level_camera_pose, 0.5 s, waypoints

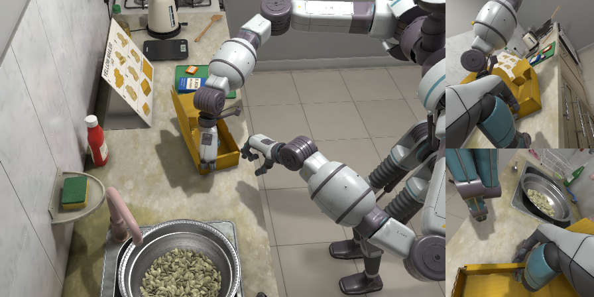R -28 1169 1081, 0 97 24, -16 23 -96, 0, tips 22 46 152, 33 68 153, 9 56 79. L 116 1097 1022, -30 95 12, 57 27 -77, 34, tips 22 -21 153, 21 -96 154, 9 -54 93. Base. Camera 2112, 1 71 70, 100 -1 0
R493792520500597524484523404000t500500500i500500500m500500500 L529774506470595512557527423034t500500500i500500500m500500500 B500500500

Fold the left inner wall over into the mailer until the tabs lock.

R493793521489599497495496400000t506527489i496476489m500500499 L529774506471595512558527423034t499500500m499500501
